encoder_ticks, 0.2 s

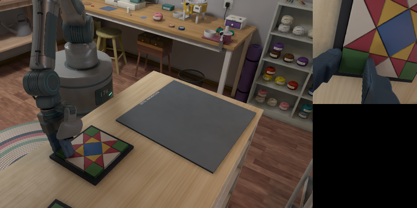R joints 60 38 102 22 34 17, 368 -486 33, 25 -2 -97, 96 -8 25, 41. Torso joints 151. Base. Camera 874 -935 676, -34 75 -57, 89 45 6
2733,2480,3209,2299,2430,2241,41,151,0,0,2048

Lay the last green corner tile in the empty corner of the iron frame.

2732,2478,3209,2297,2432,2244,56,151,0,0,2048
